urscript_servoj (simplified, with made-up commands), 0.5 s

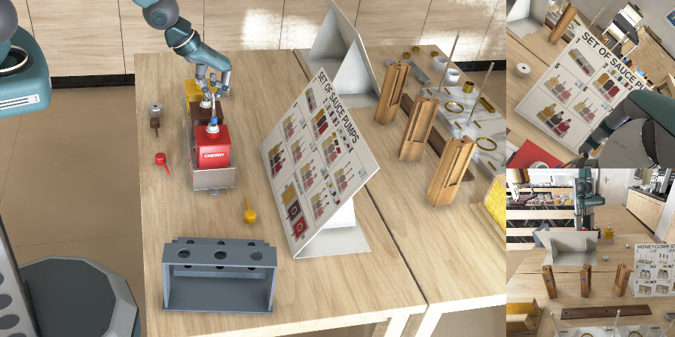R joints 26 18 131 -5 0, 489 -190 1064, 0 -1 -100, 90 -43 0, 0, tips 15 35 124, 16 55 125, 6 45 65. Torso joints 759. Base. Camera 24 -1144 1723, 41 65 -64, 88 -48 7
servoj([0.4490, 0.3076, 2.2834, -0.0957, -0.0084])
rq_move(255)
set_thumb([0.015, 0.035, 0.124])
set_index([0.016, 0.055, 0.125])
set_middle([0.006, 0.045, 0.065])
set_torso([0.759])
set_base([0.000, 0.000, 0.0000])

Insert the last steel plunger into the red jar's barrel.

servoj([0.4335, 0.3131, 2.2828, -0.0935, 0.0111])
rq_move(254)
set_thumb([0.016, 0.041, 0.122])
set_index([0.017, 0.049, 0.123])
set_middle([0.006, 0.045, 0.064])
set_base([0.000, 0.000, 0.0003])
